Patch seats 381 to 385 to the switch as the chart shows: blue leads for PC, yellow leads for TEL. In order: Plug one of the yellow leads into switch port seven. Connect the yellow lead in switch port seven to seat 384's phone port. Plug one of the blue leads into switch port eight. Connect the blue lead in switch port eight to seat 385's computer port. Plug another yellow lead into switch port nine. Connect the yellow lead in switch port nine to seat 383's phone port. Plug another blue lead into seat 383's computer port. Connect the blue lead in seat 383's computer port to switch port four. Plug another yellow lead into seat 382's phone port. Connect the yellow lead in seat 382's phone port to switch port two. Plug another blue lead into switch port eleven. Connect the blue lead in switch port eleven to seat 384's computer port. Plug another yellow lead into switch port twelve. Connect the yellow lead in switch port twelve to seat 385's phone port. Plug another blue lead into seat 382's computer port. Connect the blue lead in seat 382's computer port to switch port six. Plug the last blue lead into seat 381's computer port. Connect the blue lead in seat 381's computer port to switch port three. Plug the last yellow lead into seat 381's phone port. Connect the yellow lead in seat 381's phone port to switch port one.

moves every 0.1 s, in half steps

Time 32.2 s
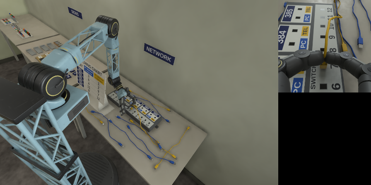C543 R503741460559552438428499431000t500487657i530598674m500508659r470598675e459590489

Rt500509494i500500501m500484490r500499500
R500504500t500501498i500512494m500495496r500512493
Rt500492501i500523485m500508500r500523485
Rt500489502i500521485m500513501r500520487
Rt500488502i500516487m500514501r500514490
Rt500493501m500509501r500508494
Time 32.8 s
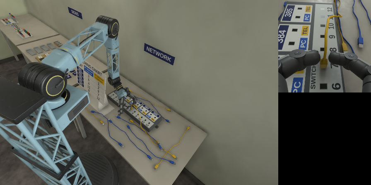C543 R503741460559552438428499431017t500479658i530620660m500519660r470619661e460590489

Rt500497500m500503501r500506495
Ri500502499
Rm500499500
hold
Rt500501500
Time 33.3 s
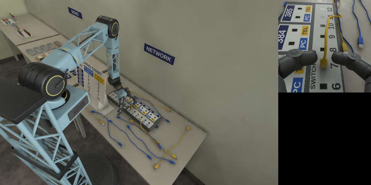C543 R503741460559552438428499431023t500476658i530625657m500522660r470625657e459590489

hold
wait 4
R494496506t500497500m500502500
R487490514
R478482522
R468476530501500498500t500499500
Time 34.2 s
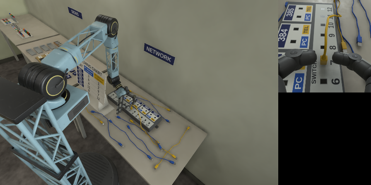C543 R501739462559552438428499431026t500474658i530625657m500523660r470625657e458588489

R460456541
R462440545499498502500
R508438526493486517500
R563446500486472529500
R595452479482466536500
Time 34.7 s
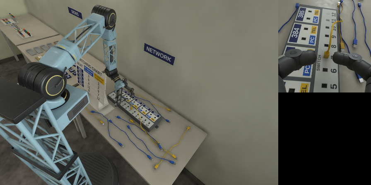C543 R500726470560555441436488424027t500474658i530625657m500524660r470625656e458574486

R596458475481462537500
R588460472482460536500
R584460468481460533500
R579460463481460533500
R574462460479458532500
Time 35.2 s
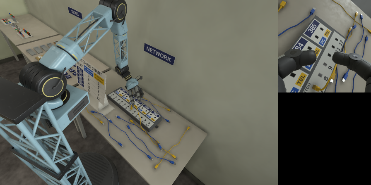C543 R523715462559565452475458413027t500474658i530625657m500524660r470625656e474558470

R568462454480458530500
R564462450480458530500
R561462447479456527500
R556464444479456527500
R547466444480456526500
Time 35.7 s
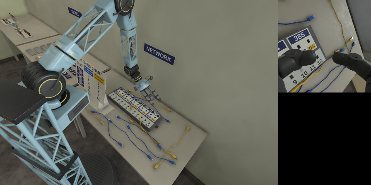C543 R540706449557573462523441422027t500474658i530625657m500524660r470625656e482543453

R543468442480456526500
R538472439480454526500
R534476439480454526500
R527480437481454524500
R523484437481454524500
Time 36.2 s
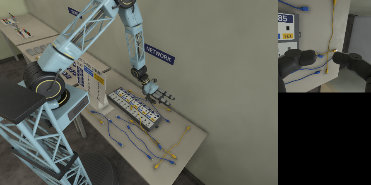C543 R550699433553580472564440452027t500474658i530625657m500524660r470625656e485532438

R518490434483454525500
R512496435485454526500
R507508437486454529500
R502520437487456530500
R500546440493458533500
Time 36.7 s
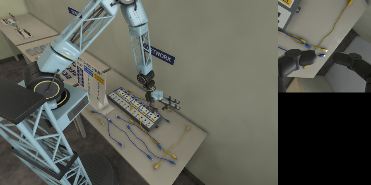C543 R552700417542589481589456494027t500474658i530625657m500524660r470625656e489528428

R497570442497462537500
R494586443498464538500
R494592448498464538500
R493594445499460534500
R495594449503456530500
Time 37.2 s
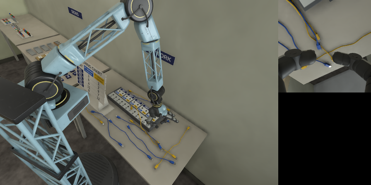C543 R550722402516598488595488529027t500474658i530625657m500524660r470625656e504544424

R497592454506456525500e578572418
R499586462509458519500e569572413
R499574478511466513500e555562418
R500558484509478508500
R501532491505490503500
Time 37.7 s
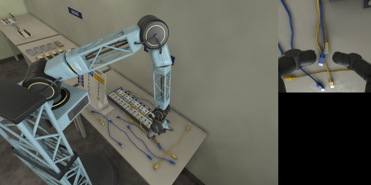C543 R549744394501600498581500558027t500474658i530625657m500524660r470625656e520562405

R499510497
hold
hold
R504500498509500505500
R506500494518500513500
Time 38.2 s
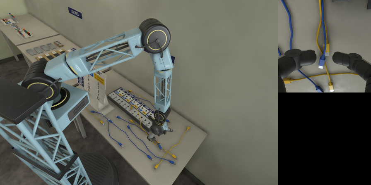C543 R549745394500600501580500559027t500474658i530625657m500524660r470625656e522563401

R511500490531500523500
R511500490538500529500
R512500488537500528500
R510498492529500522500
R505498496516500512500
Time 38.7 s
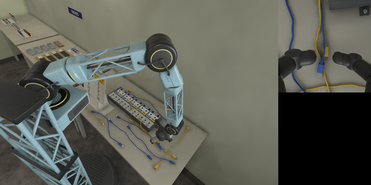C543 R551745392479594527580501560027t500474658i530625657m500524660r470625656e527570379

R501498498507502504500
hold
hold
R492496507502500501500
R482490515503500502500
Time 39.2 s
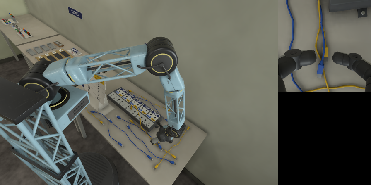C543 R550744392477592531581500559027t500474658i530625657m500524660r470625656e527571377

R474486524505500503500
R469482528507500504500e495484504
R470484527507500504500e495486504
R478488522505500503500e497490501
R488494512e499496497
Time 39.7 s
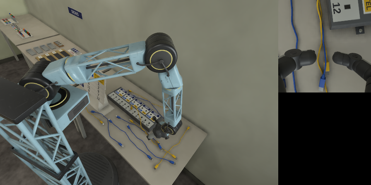C543 R544741398475590535581499559027t500474658i530625657m500524660r470625656e526568377

R495496504e499498497
hold
R500500500
R501498498
R507490492490502497500
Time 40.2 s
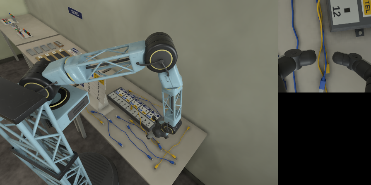C543 R543740399475590535581500559027t500474658i530625657m500524660r470625656e526567377

R514482485482504492500
R525488473472506484500
R535504456465510477500
R541528450461512475500
R539544453463512476500
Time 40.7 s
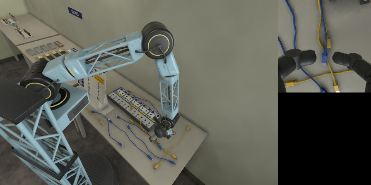C543 R552742388492599510586501552027t500474658i530625657m500524660r470625656e523562390

R528550468472510481500
R517544480480506486500
R506528490
hold
hold
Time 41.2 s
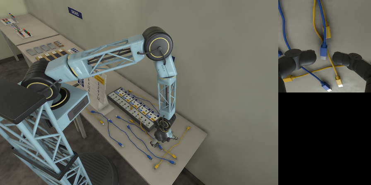C543 R555749384500600499588500548027t500474658i530625657m500524660r470625656e525569398

hold
R504514498498500499500
R506530494
R505542491
R504542493
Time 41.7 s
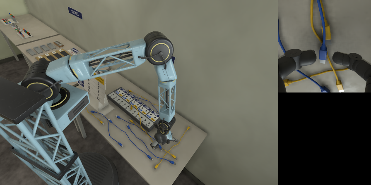C543 R556756383500600498588501548027t500474658i530625657m500524660r470625656e526574398

R500532496499500497500
R501520498
R498510499
hold
hold
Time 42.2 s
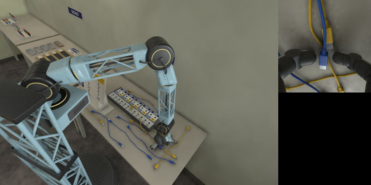C543 R556760382501600498588500548027t500474658i530625657m500524660r470625656e528579396

hold
Rt500504500m500496500
Rt500506500m500495500
Rm500495500
Rt500504500m500495500
Rt500503500m500495500
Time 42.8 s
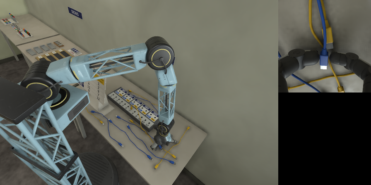C543 R556760382501600498588500548015t500479658i530625657m500518660r470625656e528578396

Rt500503500m500495500
Rt500503500m500495500
Rt500500499m500498499r500499501
R499500502t500501498i500497503m500496497r500495504
R500500500i500494505r500493506
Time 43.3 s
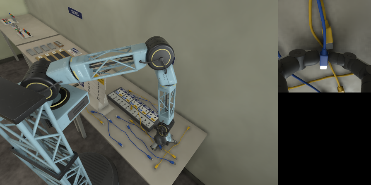C543 R556760383501600498588500548011t500480658i530624658m500515660r470622659e528578396

Rt500503499i500492507m500495498r500492506
Ri500493506r500492506
Ri500493505r500492506
Ri500496503
Rr500494504
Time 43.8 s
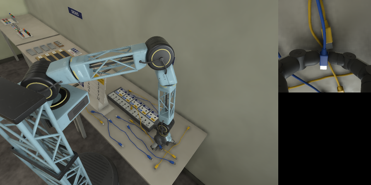C543 R556760383502600498588499548011t500481658i530615665m500514660r470612666e528578395

Ri500495503r500493505
hold
hold
Ri500494504
R500488500501498503500t500504498i500492505m500493496r500495503
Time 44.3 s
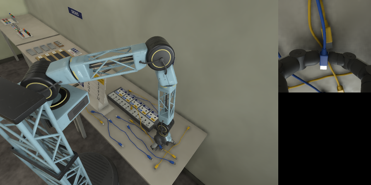C543 R556759383502600498587499548011t500481658i530611667m500514660r470609669e528578394

R500464500501496503500i500492505r500494504
R510448506500484500500i500492505m500492496r500494504
R529444517500464496500t500504498i500492504r500494503
R538458527500448493500r500497502
R538478534497444489500i500495502r500498501
